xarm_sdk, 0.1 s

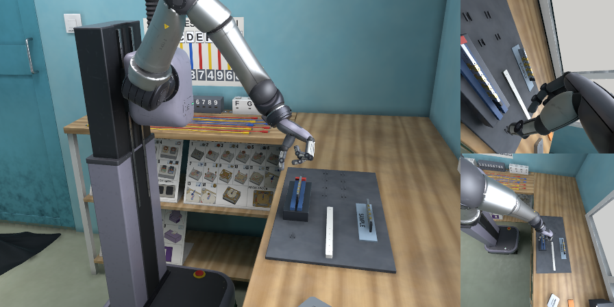R 472 -207 128, 1 -42 -91, 100 3 0, 21, tips 19 -1 105, 16 28 89, 5 37 62, -8 34 55. Base. Camera 565 -1156 537, -25 90 -37, 97 26 -3
arm.set_servo_cartesian([472.1, -206.6, 128.3, -179.9, 24.8, 91.6])
arm.set_gripper_position(218)
arm.move_thumb(18.5, -0.9, 104.7)
arm.move_index(16.2, 27.9, 89.2)
arm.move_middle(5.4, 36.9, 62.0)
arm.move_ring(-8.4, 34.0, 55.2)
base.move(0.0, 0.0, 0.0)

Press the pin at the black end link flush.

arm.set_servo_cartesian([467.8, -211.3, 110.6, -179.9, 24.8, 91.6])
arm.set_gripper_position(213)
arm.move_thumb(18.6, -0.6, 105.0)
arm.move_index(16.2, 26.9, 86.2)
arm.move_middle(5.4, 36.9, 62.1)
